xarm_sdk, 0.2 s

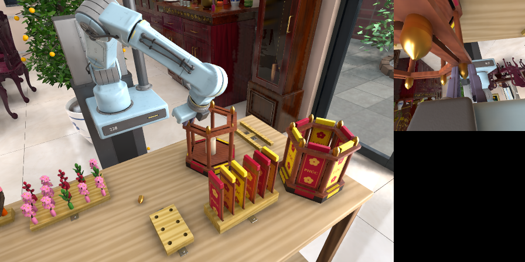R 504 159 201, -49 -8 -87, 17 -99 -1, 15. Camera 1103 -141 615, -73 39 -57, 50 87 -4
arm.set_servo_cartesian([503.9, 159.4, 200.6, -179.7, 30.1, 9.9])
arm.set_gripper_position(177)

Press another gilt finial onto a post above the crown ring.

arm.set_servo_cartesian([503.9, 159.4, 179.8, -179.6, 30.0, 10.0])
arm.set_gripper_position(0)
